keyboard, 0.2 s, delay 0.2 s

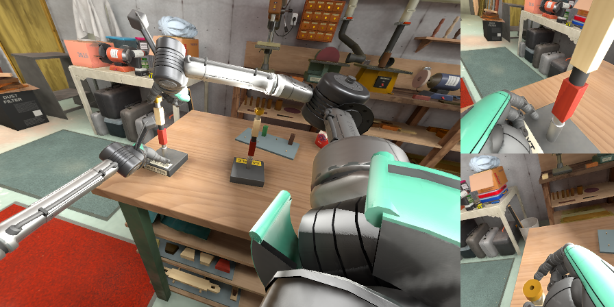R -197 163 502, -68 65 34, 46 1 89, 19, tips 14 23 124, 15 71 125, 6 43 69, -10 42 60, -22 40 55. L -214 365 486, 42 69 59, 81 0 -59, 39, tips 18 -9 125, 16 -84 125, 6 -43 73, -10 -41 64, -21 -39 58. Base. Head -52 30. Camera 1322, 5 56 83, 100 -9 0

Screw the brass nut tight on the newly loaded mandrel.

R> w1 q8 middle 0 0 2 ring 0 0 1
